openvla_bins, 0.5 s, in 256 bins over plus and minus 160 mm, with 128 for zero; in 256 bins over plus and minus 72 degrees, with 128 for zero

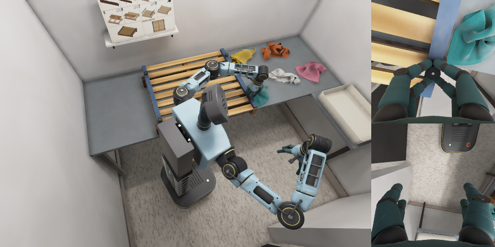R 531 184 967, -2 47 88, -52 -76 39, 112, tips 19 -66 131, 19 66 131, -19 66 131, -19 -66 131. L 460 -202 1354, -2 47 88, 86 -44 25, 2, tips 19 8 130, 19 -10 131, -19 -7 131, -19 9 131. Base. Camera 1245, 2 -47 -88

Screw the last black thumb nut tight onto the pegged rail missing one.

128 128 128 128 128 128 255 128 128 128 128 128 128 128 128 128 128 128 128 129 129 129 128 120 112 42 127 133 128 128 123 128 128 122 128 128 134 128 128 128 128
